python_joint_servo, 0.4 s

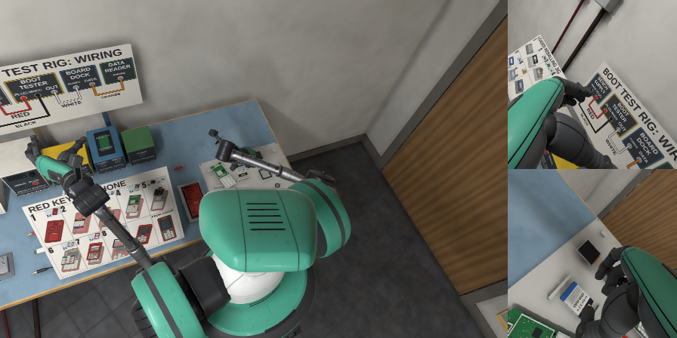R joints 26 37 -41 99 13 -113 118, 427 -297 42, -2 2 -100, 4 -100 -3, 25, tips 16 19 106, 16 74 108, 6 43 75, -10 40 66, -21 39 60. L joints 26 -9 5 133 -11 -76 73, 541 239 460, 86 -44 -27, -47 -88 -4, 96, tips 15 12 123, 21 -106 124, 4 -106 125, -13 -107 122, -28 -104 102. Torso joints 342. Base. Camera -148 215 1326, 36 -36 -86, -56 -82 11
right.servo_j([0.454, 0.651, -0.719, 1.720, 0.226, -1.971, 2.060])
right.gripper.move(0.025)
right.move_thumb(0.016, 0.019, 0.106)
right.move_index(0.016, 0.074, 0.108)
right.move_middle(0.006, 0.043, 0.075)
right.move_ring(-0.010, 0.040, 0.066)
right.move_little(-0.021, 0.039, 0.060)
left.servo_j([0.459, -0.150, 0.094, 2.324, -0.193, -1.331, 1.277])
left.gripper.move(0.096)
left.move_thumb(0.015, 0.012, 0.123)
left.move_index(0.021, -0.106, 0.124)
left.move_middle(0.004, -0.106, 0.125)
left.move_ring(-0.013, -0.107, 0.122)
left.move_little(-0.028, -0.104, 0.102)
torso.move(0.342)
base.move(0.000, 0.000, 0.000)

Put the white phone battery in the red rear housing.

right.servo_j([0.555, 0.610, -0.810, 1.548, 0.367, -2.001, 2.315])
left.servo_j([0.459, -0.150, 0.095, 2.326, -0.191, -1.331, 1.277])
